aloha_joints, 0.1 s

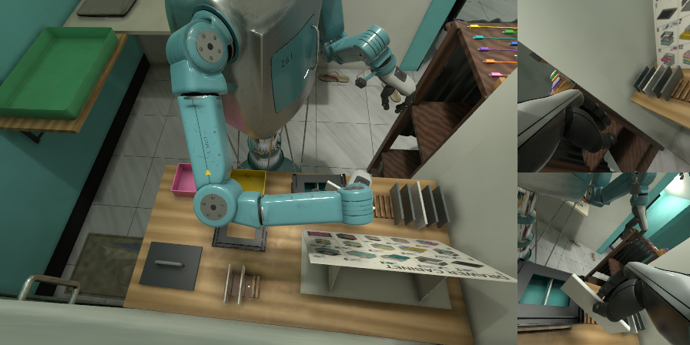R joints 37 39 -41 95 84 -75 -58, 415 -156 176, -1 6 -100, -3 100 6, 2, tips 15 37 124, 21 54 125, 3 54 125. L joints 12 12 -35 133 -19 -106 41, 390 152 227, 8 7 -99, -96 -25 -9, 16, tips 15 -31 124, 21 -62 125, 4 -62 125. Torso joints 419. Base. Camera 420 -530 878, -32 36 -88, 81 58 -6
[0.211, 0.209, -0.606, 2.313, -0.338, -1.848, 0.719, 0.17, 0.015, -0.031, 0.124, 0.021, -0.062, 0.125, 0.004, -0.062, 0.125, 0.644, 0.677, -0.723, 1.666, 1.469, -1.316, -1.019, 0.02, 0.015, 0.037, 0.124, 0.021, 0.054, 0.125, 0.003, 0.054, 0.125, 0.419, 0.000, 0.000, 0.000]

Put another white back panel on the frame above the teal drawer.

[0.211, 0.209, -0.606, 2.314, -0.338, -1.848, 0.719, 0.17, 0.015, -0.031, 0.124, 0.021, -0.062, 0.125, 0.004, -0.063, 0.125, 0.669, 0.704, -0.742, 1.665, 1.530, -1.421, -1.152, 0.00, 0.016, 0.051, 0.119, 0.020, 0.044, 0.121, 0.004, 0.048, 0.123, 0.419, 0.000, 0.000, 0.000]
